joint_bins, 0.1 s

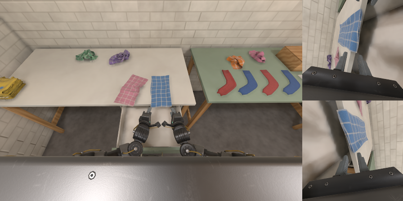R joints 10 25 -74 99 58 -33 -67, 480 -146 828, 91 9 -40, 41 0 91, 28. L joints 10 10 -73 89 51 -29 -70, 481 9 827, 89 -22 -40, -40 0 -91, 33. Torso joints 845. Base. Head 0 57. Camera 120 0 1527, 54 0 -84, 0 -100 0

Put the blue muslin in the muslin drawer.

129 127 129 125 126 128 130 104 129 127 129 124 125 129 131 111 128 128 128 128 128 128
